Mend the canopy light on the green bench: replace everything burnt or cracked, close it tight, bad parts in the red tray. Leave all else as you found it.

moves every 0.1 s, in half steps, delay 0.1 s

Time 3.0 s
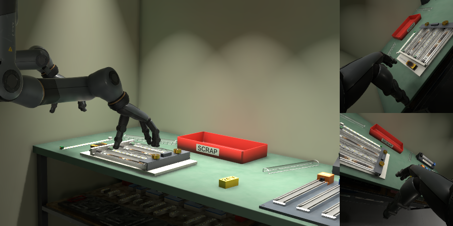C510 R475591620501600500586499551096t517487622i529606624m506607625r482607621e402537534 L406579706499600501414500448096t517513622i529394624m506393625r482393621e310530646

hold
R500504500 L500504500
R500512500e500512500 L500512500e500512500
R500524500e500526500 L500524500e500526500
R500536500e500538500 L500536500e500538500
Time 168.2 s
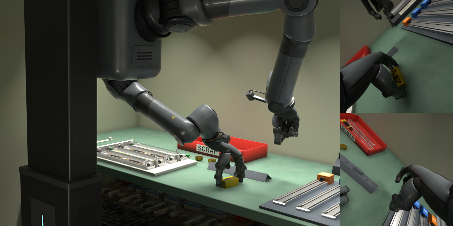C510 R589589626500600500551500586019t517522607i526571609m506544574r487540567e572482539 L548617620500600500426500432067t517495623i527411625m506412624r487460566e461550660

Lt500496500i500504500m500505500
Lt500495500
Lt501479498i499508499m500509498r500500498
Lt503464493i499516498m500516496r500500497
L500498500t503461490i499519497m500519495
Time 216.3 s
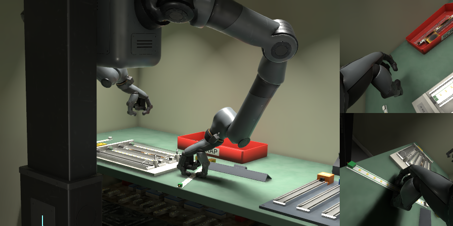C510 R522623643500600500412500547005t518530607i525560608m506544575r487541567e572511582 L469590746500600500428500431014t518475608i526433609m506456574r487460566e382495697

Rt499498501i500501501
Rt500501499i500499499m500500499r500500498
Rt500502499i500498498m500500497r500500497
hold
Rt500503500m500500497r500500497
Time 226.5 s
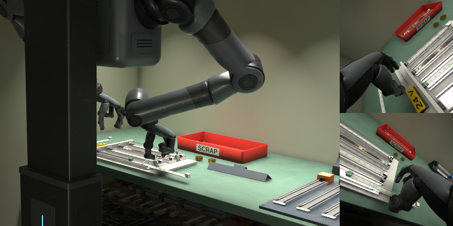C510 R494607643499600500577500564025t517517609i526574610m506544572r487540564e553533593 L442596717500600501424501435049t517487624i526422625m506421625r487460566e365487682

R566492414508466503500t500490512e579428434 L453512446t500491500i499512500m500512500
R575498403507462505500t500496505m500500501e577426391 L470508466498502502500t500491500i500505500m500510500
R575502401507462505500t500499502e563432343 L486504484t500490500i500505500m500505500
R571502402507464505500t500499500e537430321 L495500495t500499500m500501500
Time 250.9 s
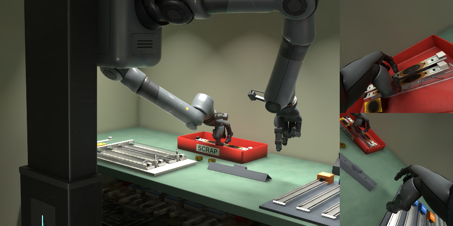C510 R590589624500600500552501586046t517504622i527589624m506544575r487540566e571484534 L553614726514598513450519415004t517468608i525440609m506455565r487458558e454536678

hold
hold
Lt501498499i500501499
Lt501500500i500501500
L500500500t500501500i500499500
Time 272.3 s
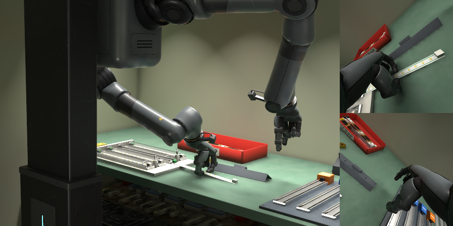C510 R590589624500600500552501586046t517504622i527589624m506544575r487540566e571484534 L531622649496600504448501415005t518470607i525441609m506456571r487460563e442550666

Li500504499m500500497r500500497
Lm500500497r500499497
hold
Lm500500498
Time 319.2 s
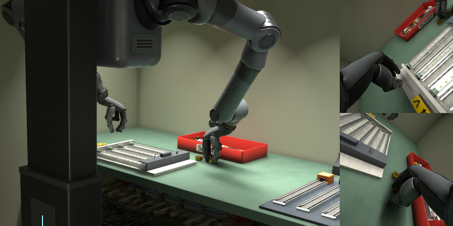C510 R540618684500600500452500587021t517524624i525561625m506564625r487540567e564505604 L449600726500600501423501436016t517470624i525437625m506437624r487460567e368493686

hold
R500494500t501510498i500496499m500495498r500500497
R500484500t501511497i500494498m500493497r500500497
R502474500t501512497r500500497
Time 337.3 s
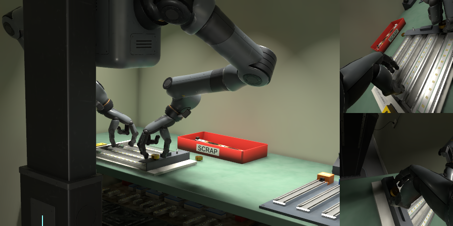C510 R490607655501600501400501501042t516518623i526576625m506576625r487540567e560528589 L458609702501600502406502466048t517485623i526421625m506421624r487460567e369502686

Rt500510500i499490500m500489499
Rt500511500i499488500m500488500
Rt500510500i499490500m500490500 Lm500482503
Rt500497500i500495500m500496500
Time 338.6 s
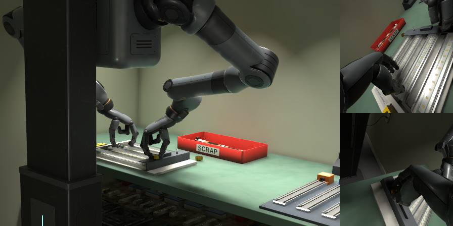C510 R490608654501600501401501516016t514529623i525560623m506563624r487540561e561530584 L458609702501600501406501466048t517485624i526421625m506421625r487460567e370502686

R503500506502562500500t508532487i499487495m500482492r500501497
R503500506502556502500t508527490i499490496m500485493 Lm500483503
R503500506500546500500t507522493i499492497m500487495r500501498 Lt500502499
R505500507500532500500t507520494i499493498m500488495r500501498
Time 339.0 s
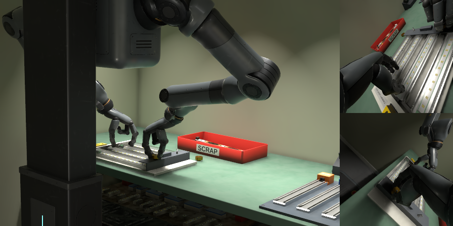C510 R490608654501600501416500555016t514529623i525560624m506564625r487541558e558536571 L458609702501600502406502466048t517485624i526421625m506420625r487460567e369502686

R505500507500518500500m500486494
R507500507500508500500t507525492i499491497m500484493r500501499 Lt500499500
Rt507528490i499489496m500482492 Lm500484503
Rt507531488i499488495m500481491r500501500
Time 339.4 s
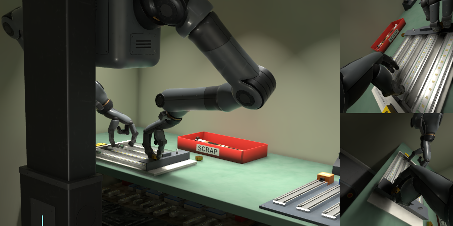C510 R490608654500600501426500567017t515528623i525560624m506565625r487542556e555540566 L458609702502600502406502466050t517487623i526421625m506420625r487460567e369502685

hold
R507502507500504498500t507530488
R507500507500510498500
R507500507500522500500
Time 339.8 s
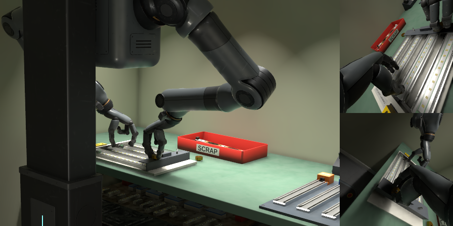C510 R490608654501600501427500568016t515529623i525559624m506565625r486543556e554541566 L458609702502600502406502466049t517486623i526421625m506420625r487460567e369503685

R507500507500536500500 Lm500485503
R507500507500550500500
R507500507500560500500
R509500505500564500500t508529489i499490496
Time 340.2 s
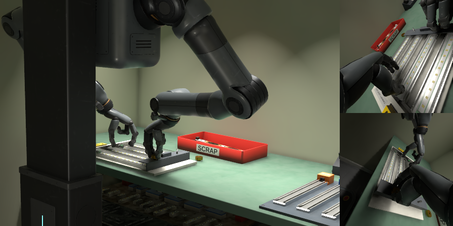C510 R489608654501600501445499583016t514529623i525559624m506565625r486543556e547547558 L458609702502600502406502466049t517486623i526421625m506420625r487460567e369503685

R509500505500560500500
R509500505500548498500t511528489
R509500505500532498500
R512500504500520498500
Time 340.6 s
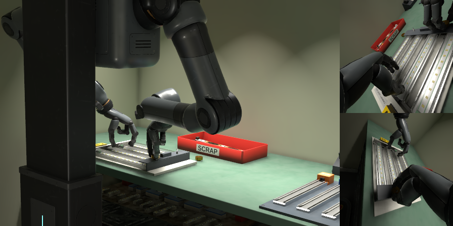C510 R489608654500600501481499598017t512529623i525560624m506566625r486543556e530555549 L458609702502600502406502466049t517486623i526421625m506420625r487460567e369503685

Rm500479490 Lm500486502
Rt502527489i499490496m500477489
Rt502529488i499488496m500475488
hold
Rt501517494i499493497m500485494
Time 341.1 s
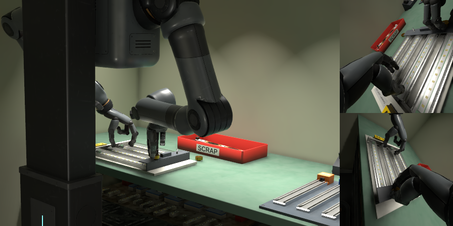C510 R489608655500600502490498599012t520533622i524557624m506566625r486543556e526556547 L458609702502600501406502466049t517486623i526421625m506420624r487460567e369503685

Rt500501499i500500499m500498499 Lm500487503
Rt500499500i500501500m500501500
Rt500498500i500502500m500501500
Rt500498500i500502500m500501500 Lm500488503
Rt500498500i500502500m500501500
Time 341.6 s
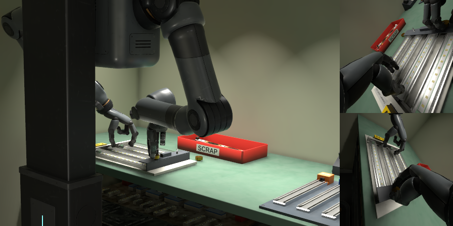C510 R489608654500600502490498599017t520531623i525560624m506569626r486543556e526556547 L458609702502600501406502466049t517485623i526421625m506420624r487460567e369502685

R513502506t499494500i501508500m500505499r500499503
Rt498493501i501508500m500503499r500499505 Lt500500501
Rt497493501i501509500r500499505
Rt497497501i500505501r500499505
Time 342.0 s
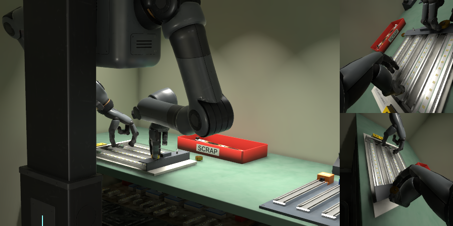C510 R490607655501600502490498600029t519524623i526569624m506572625r487542560e526556547 L458609702501600502406502466049t517487624i526421625m506422624r487460567e369502686

Ri500501500m500499500r500499505 Lt501499500
Ri500498500r500499504 Lt501499500
R501502504500496500500r500499503
R502502502500486500500
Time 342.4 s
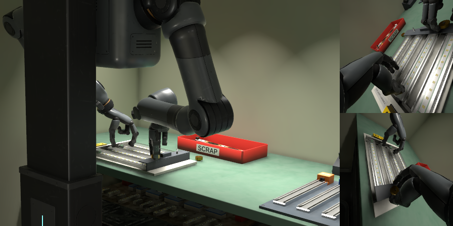C510 R490608655501600502490499599032t517522624i526572625m506571625r487541566e526556547 L458609702501600501406501466049t517486624i526421625m506421625r487460567e370502686

R502502502498468500500
R502502502498446500500 Lt501498499
R501502504498426500500
R502502502498412502500
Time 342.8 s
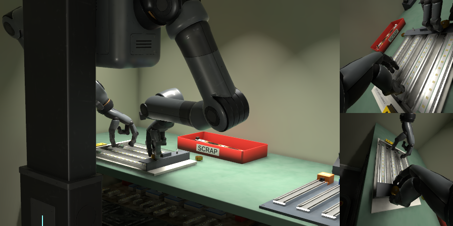C510 R490608655502600501461499592032t517522624i526571625m506571625r487540567e536553551 L458609702501600502406502466048t517485624i526421625m506421625r487460567e370502686

R504502502498406502500
R504500502498402500500 Lt500501500
R504500502498408500500 Lt499501500
R504500502498416502500
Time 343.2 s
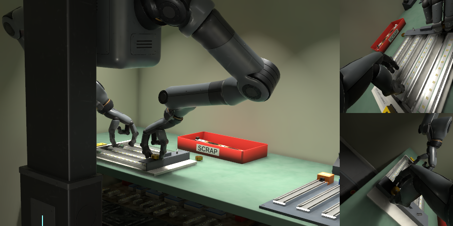C510 R490608655502600502411501546032t517522624i526571625m506571625r487540567e558536572 L458609702501600502406502466047t517485623i526421625m506421625r487460567e369502685

R501500504498430502500 Lm500486503
R499500504498452502500 Lt499501501
R500500502498472502500
R502500502498488500500
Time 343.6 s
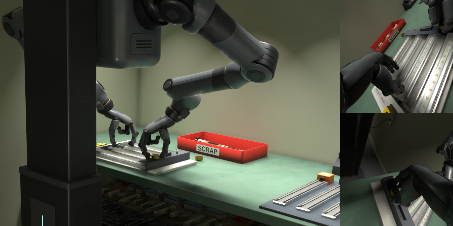C510 R490608655501600502400501504032t517522624i526571625m506571625r487540567e561526589 L458609702501600501406502466047t517485624i526421625m506421625r487460567e369502685

Lt500502500m500486502
hold
Lt500503500m500485502
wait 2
R503504504
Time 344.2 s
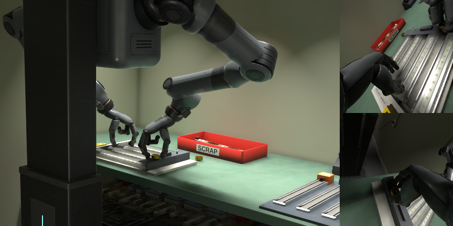C510 R490608655501600501400501501032t517522624i526571625m506571625r487540567e561525591 L458609702501600501406501466047t517485624i526421625m506421624r487460567e370502686

hold
R503502504
Lt499504500m500485503
hold
hold
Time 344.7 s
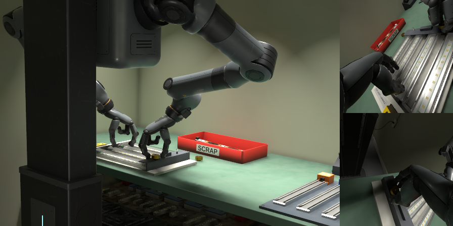C510 R491608655501600501400501501032t517522624i526571625m506571625r487540567e561526591 L458609702501600501406501466048t517485624i526421625m506421624r487460567e370502686

R503502504
R505502505498502502500 Lt500501500
hold
Lt501500500
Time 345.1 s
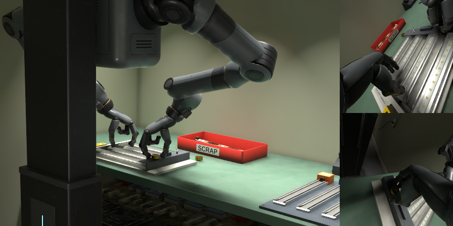C510 R491608655501600501400501502032t517522624i526571625m506571625r487540567e561526591 L458609702501600502406502466051t516488624i526421625m506421624r487460567e369502686

Lt501499500
hold
Rt500502500i500499500m500498500 Lt501498500m500485503
Rt500506500i499493500m500495500
Ri499490500m500495500 Lt501498500
Rt500505500i500495500m500495500 Lt501497500
Rt500504500i500500499m500495500
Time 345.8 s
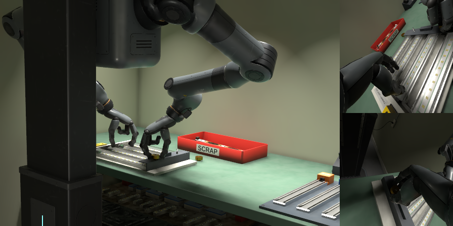C510 R491608655501600501400501502023t517527624i525566625m506567625r487540567e561526591 L458609702501600502406502466050t517487624i526421625m506421624r487460567e369502686

Rt501506499i500496499m500497499
Rt503527490i499485495m500488494r500500498 Lt500497500
Rt505539482i498478493m500482491r500500497
Rt504536483 Lt500496500
R501500504500506502500t504535484m500482492r500500497
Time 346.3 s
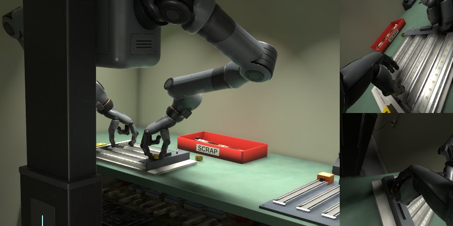C510 R491608655501600500400501502017t517530623i525564625m506565624r487540564e561526591 L458609702501600502406502466050t517487624i526421625m506420624r487460567e369502686

R501500504500512502500t504533485m500483492r500500497
R501500504500526500500t504531487i499482494m500484493
R501500504500540500500t504528489i499484495m500486494r500500497
R503500504500554500500t505527489
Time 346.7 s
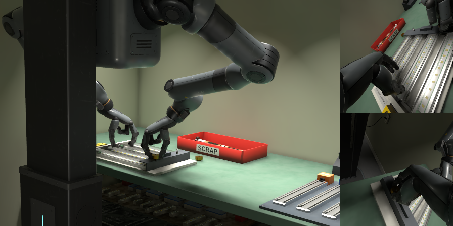C510 R491608655500600500401500516017t515530623i525563625m506565624r487540561e562526588 L458609702501600501406502466049t517486624i526421625m506420624r487460567e369502686

R503500506500562500500r500501497 Lm500486503
R503500508500560500500 Lt501497500
R505500509500554500500t510527490i499487495r500501498 Lm500487503
R509500511502542498500
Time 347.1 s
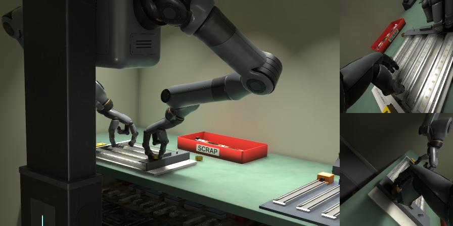C510 R490608654500600499416500555016t510529623i525560624m506565625r487541558e561532576 L458609702501600502406502466048t517485624i526421625m506420625r487460567e369502686

R508500513502528498500t513526491i499491496m500486494r500501499
Rt514526491
R511500511500506500500t515527491i499490497m500485494r500501499 Lm500488503
Rt515529489i499489496m500484493 Lt500499499
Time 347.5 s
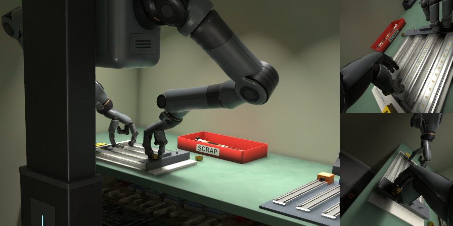C510 R490608654500600500426500567017t510529623i525560624m506566625r487542557e557538569 L458609702501600502406502466048t517484624i526421625m506420625r487460567e369502686

R510500513500504498500t515530489i499488496 Lm500488503
Rt505528489i499488496m500481492
Rt501528488i499487495m500480491 Lt500502500m500488503
Rt500524491i499489496m500483493 Lm500489503
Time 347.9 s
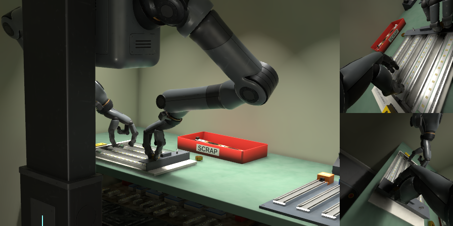C510 R490608654500600500427500568012t522533623i525559624m506565625r486542556e557538568 L458609702502600502406502466048t517484623i526421625m506420625r487460567e369503685

Rt500510497i500496499m500493498 Lt500502501
Rt501500500i500501500m500501500
Rt501499500i500501500m500501500
Rt500499500i500502500m500502500
Rt500499499i500501499m500502499
R507502507t499497499i500502499m500505500r500500501
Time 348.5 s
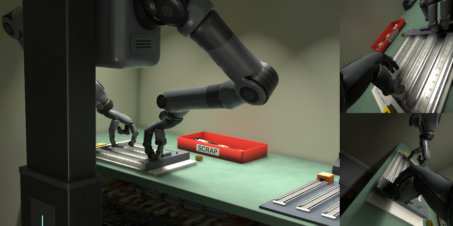C510 R490608655500600500427500568020t523529624i525564625m506567625r486542556e557538568 L458609702501600502406502466048t517486624i526421625m506421625r487460567e369502686

R505502505500500500500t496490500i501510499m500509500r500499505
Rt494488500i501512499m500507500
Rt494490500i501510500m500503500r500499505
Rt497497500i500503501r500499505 Lt500499499
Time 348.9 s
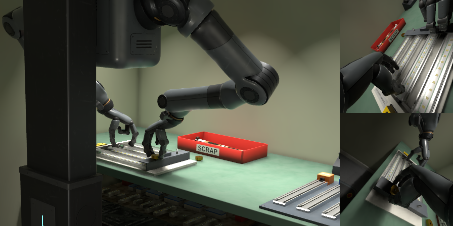C510 R491608655500600501427500569039t519519623i526574624m506575625r487541561e557538568 L458609702501600502406502466049t517486624i526421625m506421625r487460567e369502686

Rr500499505 Lm500487502
R502500502
R502492502 L498508500
R502478502r500500501 L498498500t500500501
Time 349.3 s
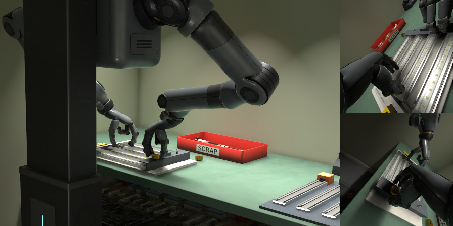C510 R491607655500600500427500568040t517518623i526575625m506575625r487540566e557538568 L458609702501600501406502466048t517485623i526421625m506421624r487460567e369503686

R507462509 L502480500
R518450516500504500500 L502462500m500495501
R544462538500510500500 L500458500m500508499
R570484563500516500500 L498470498m500511498
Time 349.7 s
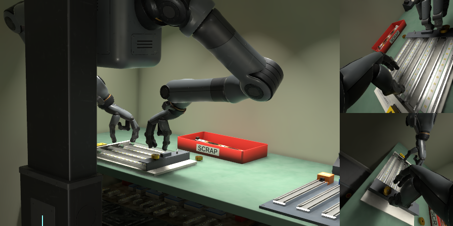C510 R494599658500600500429500570040t517518623i526575625m506575625r487540567e560535569 L458603702500600500406500467054t517485624i526421625m506410627r487460567e370497687

R587500580498520500500 L500484500
R592502586500522500500 Lm500505499
R591502588500522500500
R590502584500520500500
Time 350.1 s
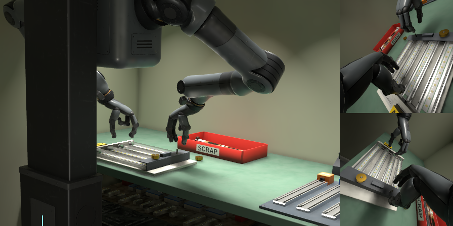C510 R512598675500600500440500580040t517518623i526575625m506575625r487540567e562531576 L458600702500600500406500466048t517485624i526421625m506420625r487460567e369493687

R585502577500520500500
R572504564500518498500
R545512540
R518522516502504500500
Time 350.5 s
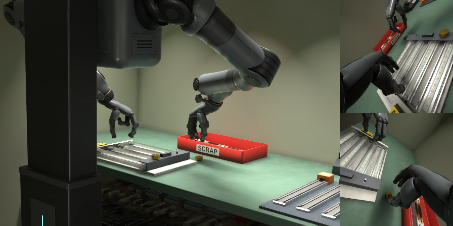C510 R529599691500600499451501587040t517518623i526575625m506575625r487540567e561529586 L458600702500600500406500466048t517485624i526421625m506421625r487460567e369493687

R503518504
hold
R500502498500500498500
hold
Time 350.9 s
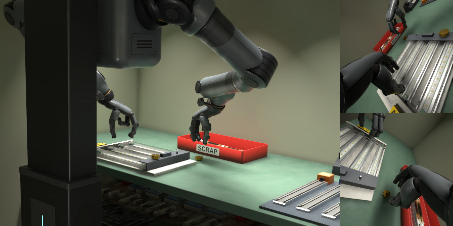C510 R530601692499600500452500588040t517518623i526575625m506575625r487540567e559530587 L458600702500600500406500466048t517485624i526421625m506421625r487460567e369493687

hold
hold
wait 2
R499498496
hold
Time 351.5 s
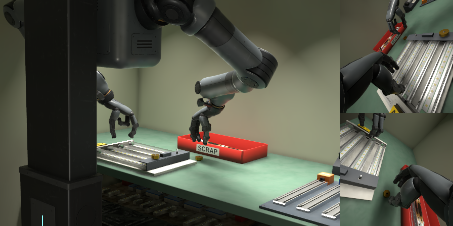C510 R530602692500600500452500588040t517518623i526575625m506575625r487540567e559530587 L458600702500600500406500466048t517485624i526421625m506421625r487460567e369493687

hold
hold
R498510500t500498500i500502500m500502500
R496524501
R494544503
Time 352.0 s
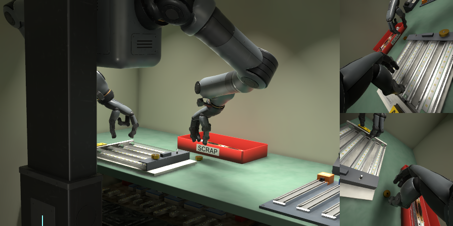C510 R530602691500600500452500588041t517518623i526576625m506575625r487540567e559530587 L458600702500600500406500466048t517485624i526421625m506421625r487460567e369493687

R493558505
R496556501
R498544500
R500530500
